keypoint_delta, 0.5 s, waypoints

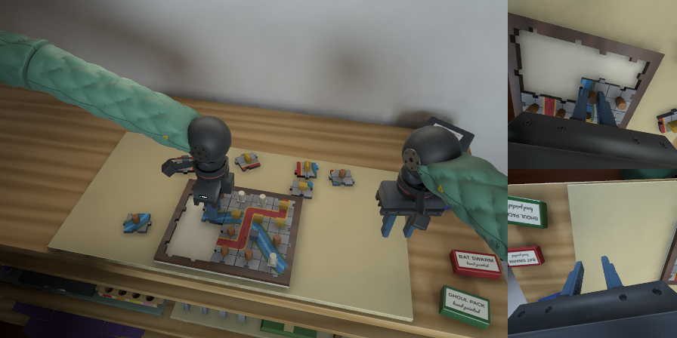R 295 637 476, 0 100 0, -100 0 1, 34. L -77 693 570, 0 100 0, 20 -1 98, 16. Camera 733, 1 70 71, 100 -2 0

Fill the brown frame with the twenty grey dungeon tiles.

R500500500 L501486501502500515494500481
